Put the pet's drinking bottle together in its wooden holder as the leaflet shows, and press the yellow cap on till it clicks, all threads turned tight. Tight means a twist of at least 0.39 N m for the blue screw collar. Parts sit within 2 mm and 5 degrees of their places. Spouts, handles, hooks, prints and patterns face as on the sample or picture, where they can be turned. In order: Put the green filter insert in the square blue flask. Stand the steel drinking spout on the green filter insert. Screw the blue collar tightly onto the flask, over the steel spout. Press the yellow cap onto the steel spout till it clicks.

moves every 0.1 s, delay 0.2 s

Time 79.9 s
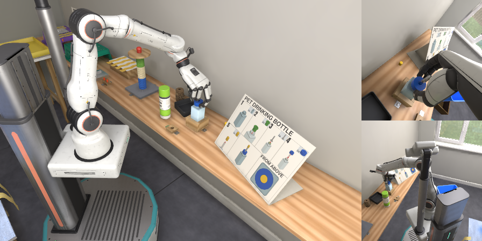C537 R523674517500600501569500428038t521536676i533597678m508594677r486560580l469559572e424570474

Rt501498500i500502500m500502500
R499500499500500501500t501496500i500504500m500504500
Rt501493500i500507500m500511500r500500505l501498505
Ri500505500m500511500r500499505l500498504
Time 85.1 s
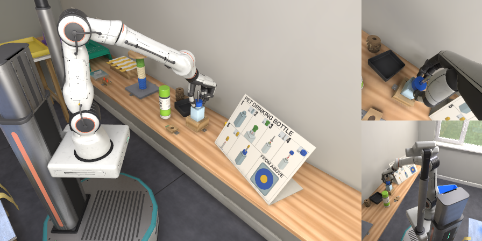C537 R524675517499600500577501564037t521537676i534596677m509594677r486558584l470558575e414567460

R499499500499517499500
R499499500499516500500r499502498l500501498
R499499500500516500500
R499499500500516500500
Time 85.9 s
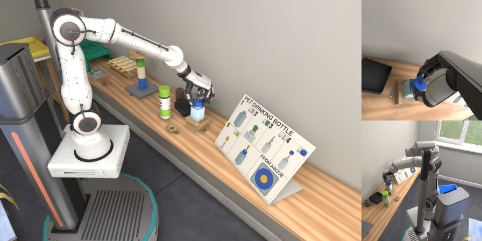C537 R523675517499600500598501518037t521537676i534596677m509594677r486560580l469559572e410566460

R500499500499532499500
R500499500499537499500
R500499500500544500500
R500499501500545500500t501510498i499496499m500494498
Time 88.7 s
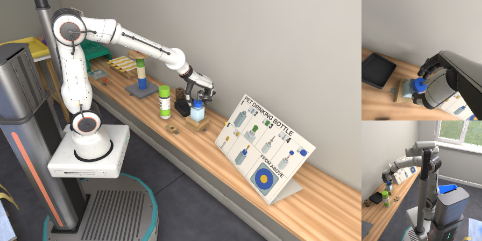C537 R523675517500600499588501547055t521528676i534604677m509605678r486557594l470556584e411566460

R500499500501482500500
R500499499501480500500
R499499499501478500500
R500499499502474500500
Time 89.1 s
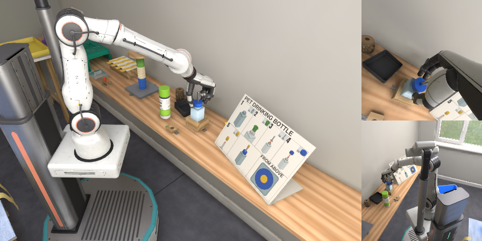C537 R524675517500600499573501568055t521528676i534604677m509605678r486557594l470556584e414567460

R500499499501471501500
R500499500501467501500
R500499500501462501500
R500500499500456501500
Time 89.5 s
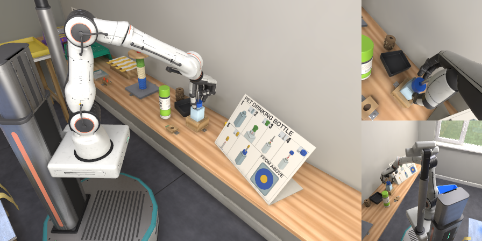C537 R524674517501600499538500593055t521528676i534604677m509605678r486557594l470556584e424568462

R500500499500453501500
R500500499500451502500t500504500i500497500m500495500
R500500499499450502500
R499500499499455502500t500504500m500495500
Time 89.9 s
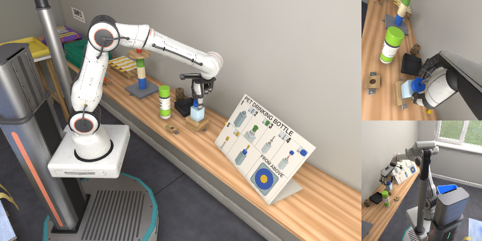C537 R524674517502600500470500595054t522529676i534604677m509604678r486557594l470556584e443575465

R499500499499464502500t500503500i500497500m500495500
R499500499499477502500t500503500m500495500
R499501499498490502500t500503500i500497500m500495500
R499501499498504502500t500503500i500497500m500495500
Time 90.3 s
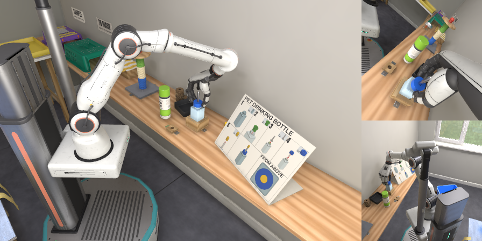C537 R524674517501600501424500565043t522534676i534599677m509596678r486557594l470556584e455583471

R499500499499518501500t500503500m500501500
R499500498500531500500t500499500i500497501m500501500
R499500498500542500500t500503499i500501500m500498499
R499499498500549499500t501510498i499498499m500493498r500500496l501500497
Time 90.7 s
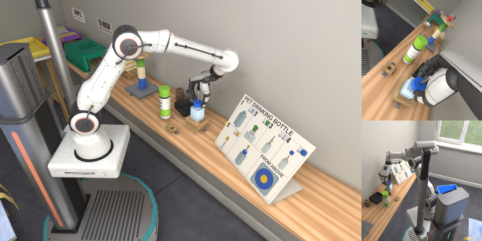C537 R524675517499600499448500585041t521534676i534597678m509595678r486557594l470556584e452581469

R498499499501551499500t502518496i499494498m500491497
R498498499501549498500t502518496r500500496l501501496
R498498499501547498500i499494499m499491497r500500496l501501496
R498499500501542498500r500500496
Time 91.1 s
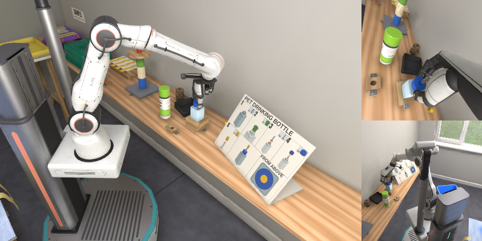C537 R524675517498600499518501598037t521537676i533597677m509593677r486557589l470557580e434571463

R498499499500537498500r500501496l500501497
R498499500500533498500r499501496l500501497
R498499500500529499500
R498499500500524499500r499501496l500501497
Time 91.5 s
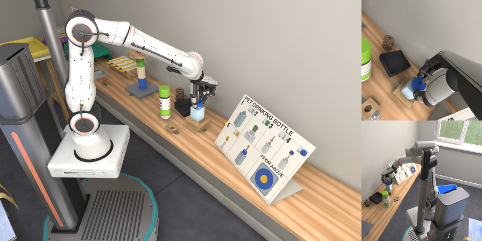C537 R524675517499600500562501579037t521537676i533596677m508593677r486558585l470558577e418567461

R499500500500521499500
R499500500499518499500i500493499r500501497l500501497
R499500500499517499500r500502498
R499499500500516499500
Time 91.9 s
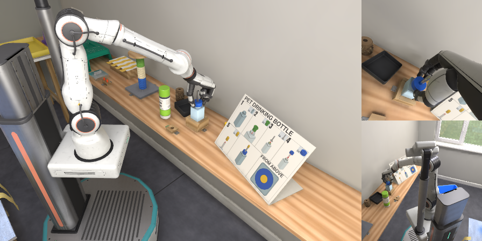C537 R524675517499600500584501555037t521537676i533596677m508593677r486559581l469559573e412566460

R499500500500516499500
R499500500499516500500
R499500500499517500500
R500500500499519500500
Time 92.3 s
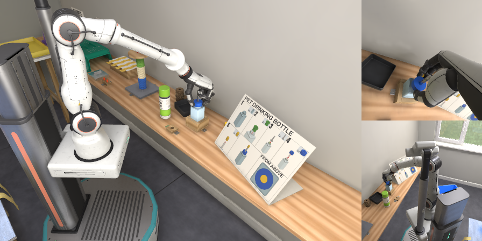C537 R523675517500600500594500534037t521537676i534596678m508593677r486560580l469559572e410566460

R499500500500521500500
R499500500500525500500
R500500500499530500500
R500500500499534499500
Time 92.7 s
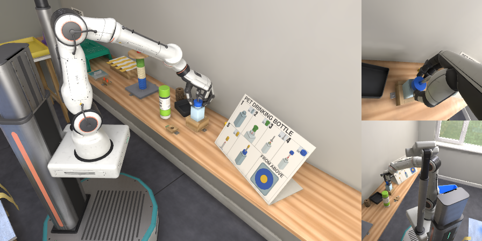C537 R523675517499600501600501503037t521537676i534596678m508593677r486560580l469559572e411566461

R500500500499540500500
R500499500499546500500t502513497i499495498m500493498r500501499
R500499501499543500500t501505499i500498499m500497499
R499499501499535500500t500499500i500501500m500501500r500499500
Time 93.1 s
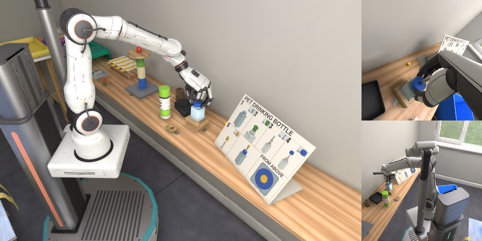C537 R523675517500600501585500447037t521537676i533596678m508593677r486560580l469559572e420568469

R500499500499520501500t500499500m500501500r500499500
R500499500499507501500t500499500i500502500m500502500
Rt500498500i500502500m500502500
R499500499500500500500t501495500i500505500m500506500r500500502l500499501
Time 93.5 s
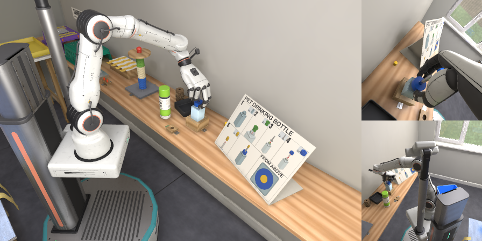C537 R524675517500600500563500422041t520534676i534598678m509596678r486560580l469559572e427571476

R499500499t501493500i500506500m500508500r500497504l501498505
Rt501495500m500507500r500498508
Rr500499506l501498508
R500499499500499500500r500500504l500499505
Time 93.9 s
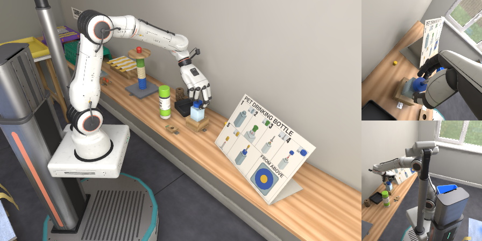C537 R523675517500600500563500422055t521528676i534604678m509604678r486557586l469557577e427571477

R500499499500489500500r500500503l500500504
R500499499500475500500r500500503l500500502
R499498498501463500500r500500503l501500502
R498498499501455500500r500500503l501500502
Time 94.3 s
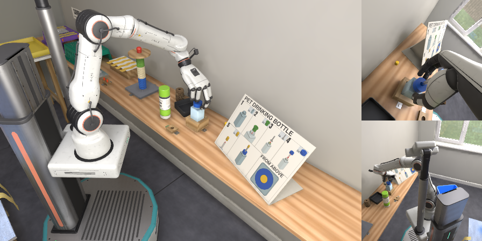C537 R524675517499600499576500435056t521528676i534605678m509605678r486557590l469556582e424570473

R498498499501456499500r500500503l501500502
R499498499501462499500l500499501
R499499499501467499500l500499501
R499498499501473499500
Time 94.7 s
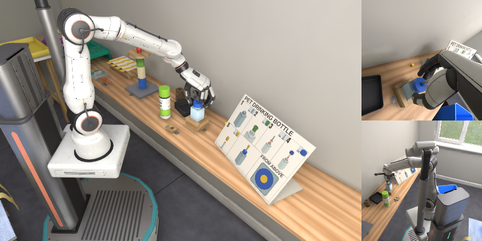C537 R523675517499600499600501497056t521528676i534605678m509605678r486557593l470556584e413567463

R499498499501477500500
R500498499501480500500
R500499499502482500500
R500499499502483500500
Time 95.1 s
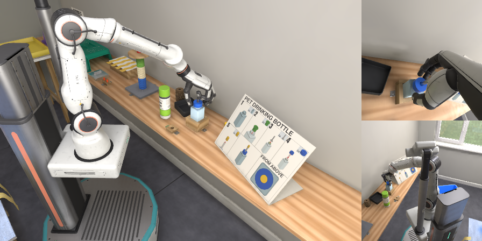C537 R523675517499600499596501527056t521528676i534605678m509605678r486557593l470555585e410566460

R500499498501484499500
R500499499501485500500
R499499499501484500500
R500499499501483500500
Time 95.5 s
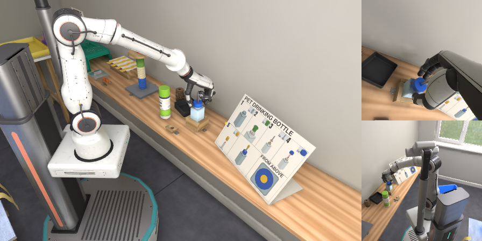C537 R523675517500600499585501552056t521528676i534605678m509605678r486557593l470555585e411566460

R500499499501481500500
R500499500501478500500
R500499500501475500500
R500499500501472501500
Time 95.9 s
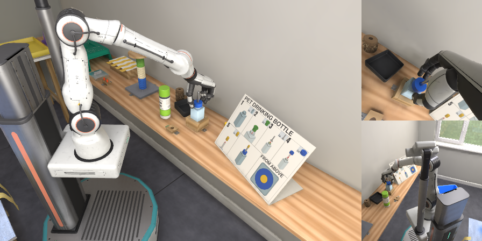C537 R523675517500600499569500572056t521528676i534605678m509605678r486557593l470555585e415567461

R500499499500469501500
R500499499500463501500
R500500499501458501500
R500500499501454501500
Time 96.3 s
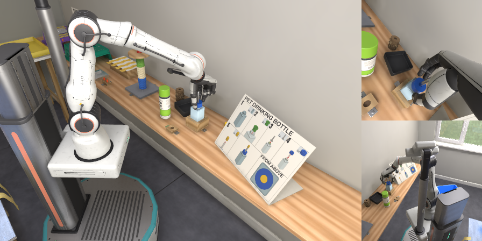C537 R524675517501600499528501596056t521528676i534605678m509605678r486557593l470555585e426569462

R500500498500452501500t500503500i500497500m500496500
R500500499499450502500t500504500i500496500m500495500
R499500499499453502500
R499500499499461502500t500503500i500496500m500495500
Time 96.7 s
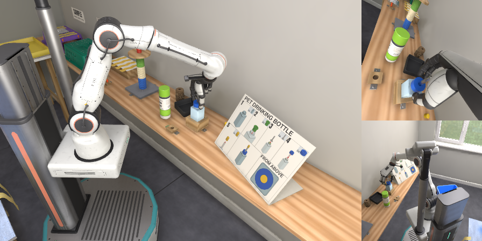C537 R524675517502600501458500591051t521530676i534602678m508601678r486557593l470555585e446577467

R499500499498472502500m500495500
R500501499498486502500t500503500i500496500m500495500
R499501499499499502500i500501500m500495500
R499501498499514501500t500503500m500495500
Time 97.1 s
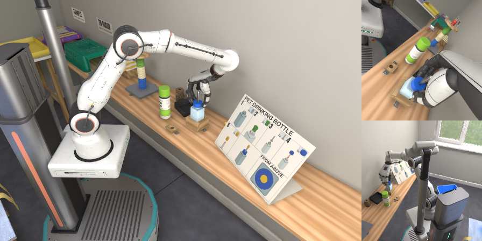C537 R524675517501600501424500565043t522533676i534598678m508595678r486557593l470555585e456584472

R499500498499528500500t500503500m500499500
R499499499500540500500t501500500
R499499498500548500500t501514497i499493499m500493497r500500498l501501498
R498499498500551499500t503528493i498486497m500486495r500500496l501501496
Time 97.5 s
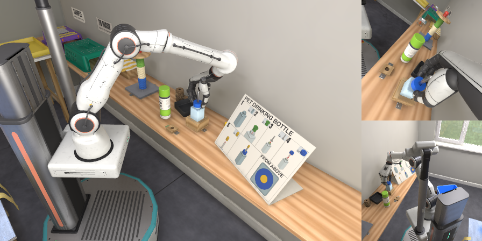C537 R524675517499600499452500588041t521534676i534600678m509594678r486557593l470555585e449579468

R497499499501550498500t504535489i498483496m499482493
R497499499501548498500r500500496l501501496
R498499499500543498500t504534489i498484496m499482493r499500496l501501496
R498499500500538498500r499500496
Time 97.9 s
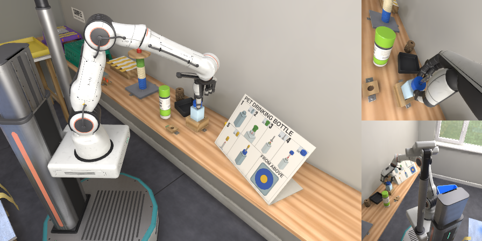C537 R524675517499600499531501595035t521538676i533596677m508592677r486557588l470557580e430570463

R498499500500532498500r500501496l500500497
R498500500500528499500r500501496l500500497
R498500500500525499500
R499500500500522499500i499484496r500501497l500501497
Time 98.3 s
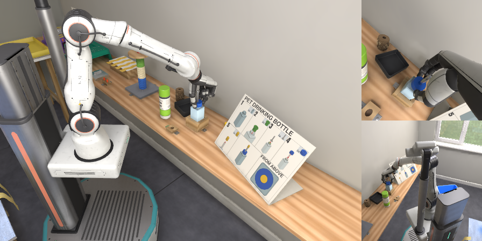C537 R524675517499600500571501571035t521537676i533596677m508592677r486558583l470557576e417567461

R499500500500519499500
R499500501499518499500r499502498l500501498
R499500501499516499500
R499500500500516500500
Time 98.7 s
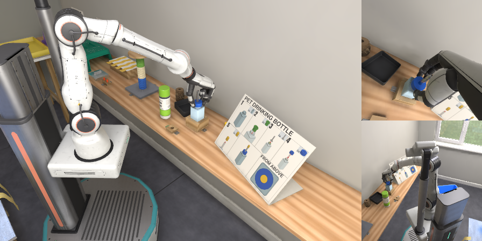C537 R524675517500600500588500548035t521537676i534596678m508592677r486559581l469559573e412566460

R499501500500516500500r500502499l500501499
R499501500499517500500
R499500500499518500500
R499501500499520499500
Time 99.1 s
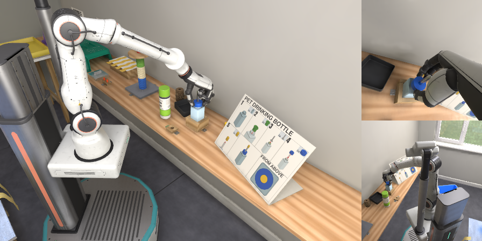C537 R523675517499600500596501529035t521537676i534596678m508592677r486561580l469559572e410566460

R499501500499523499500
R500500500500524500500
R500500500500523500500
R500500500499516500500
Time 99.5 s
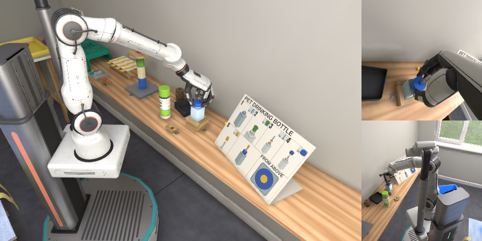C537 R523675517500600501600500497035t521537676i534596678m508592677r486561580l469560572e412566462

hold
hold
R500500501500512500500
R500500501500525500500
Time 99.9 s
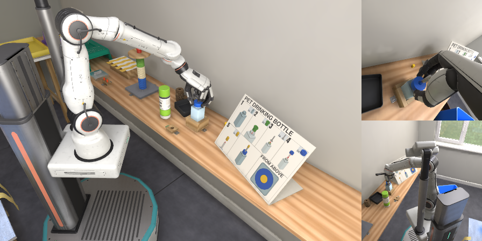C537 R523675517500600500598500481035t521537676i534596678m508592677r486561580l469560572e414567463

R500500501500536500500
R499500500500543500500
R499500500499539500500
R500500500499531500500
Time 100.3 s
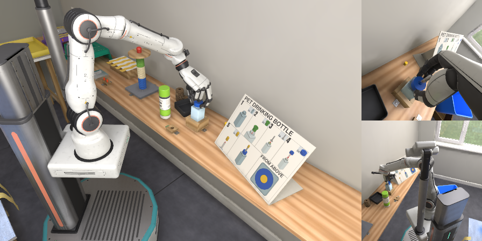C537 R523675517500600501579501438035t519537676i534595678m508592678r486561580l469560572e422569472

R500500500500519501500t509534489
Rt512534489m500480492
hold
R500499500500501500500t514534489
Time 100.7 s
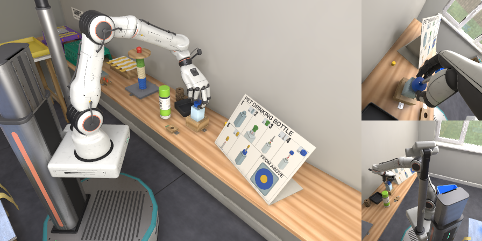C537 R523675517500600500558500418035t514538675i534594677m509593678r486561580l469560572e428572478

hold
R500499500500503500500t515534489i497486496
R500499500500512500500
R500500500501522500500
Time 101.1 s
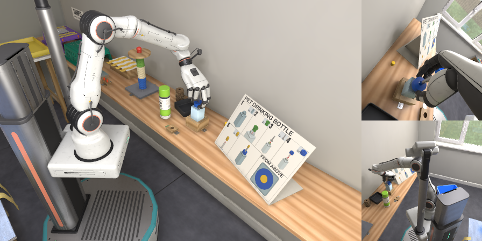C537 R523675517500600499556500417035t516538675i534594677m509593678r486561580l469560572e428572478

R500500500501526500500t516535489
R500500500500526500500
R500500500500518500500t519535489m498479492
hold
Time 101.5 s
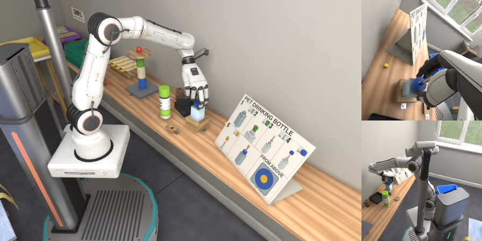C537 R523675517500600499529499404034t514538675i535594677m510594678r486561580l469560572e435576484

Rt522535489i496486496
Rt523535488
Rt516527493i497489497m499483494
Rt507509498i499496499m500494498
Rt500499500i501500500m500501500
Rt501499500i500501500m500501500
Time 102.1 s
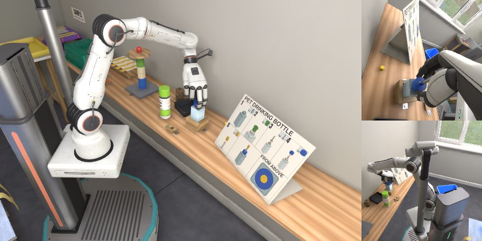C537 R524675517500600499525499403034t512538675i534593677m509594678r486561580l469560572e437577485

Rt502498500i500502500m500501500
Rt502498500i500503500m500501500
Rt503495500i500506500m500505499r500499502l500499502
Rt506491501i499511500m500510499r500500505
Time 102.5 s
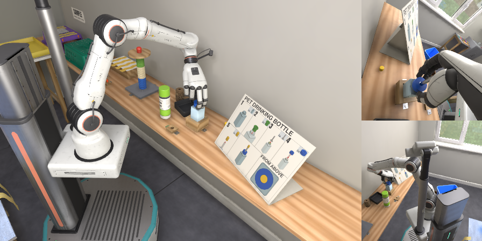C537 R524676517500600499523499403040t511536675i535596677m509597679r486561580l469560572e437577485

Rt507493501i499508500m500509499r500499506l501497507
Rt506497501i499503500m500504500r500499504l502496506
R499498499t504500501m500499501r500495506l501498507
R499492499r500497507l501500505
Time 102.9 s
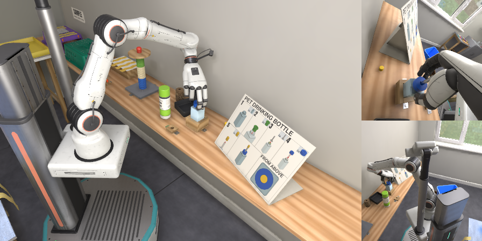C537 R524676517500600500522500402057t518528676i534606677m509607677r486560585l469557577e437577485

R500485499m500499500r500499506l500501504
R499474499500496500500r500500503
R499465499500492500500r500500502l501500502
R499461499500488500500
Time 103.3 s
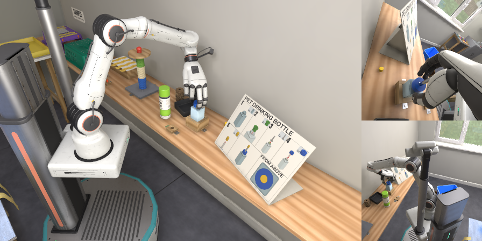C537 R524670517500600500524500403056t521528677i534605677m509605678r486557593l469556584e435576483

R499465499500485500500
R499474499500488500500
R499483499500492500500
R500492499
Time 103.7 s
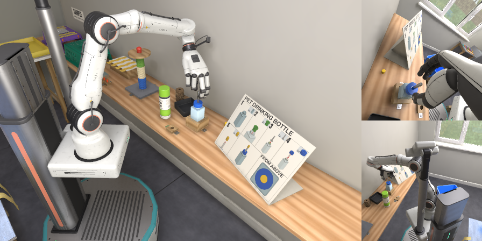C537 R523655517500600500542500409056t521528677i534605677m509605678r486557594l470556585e429572478

hold
hold
hold
Rt501499500i500503501m500499500
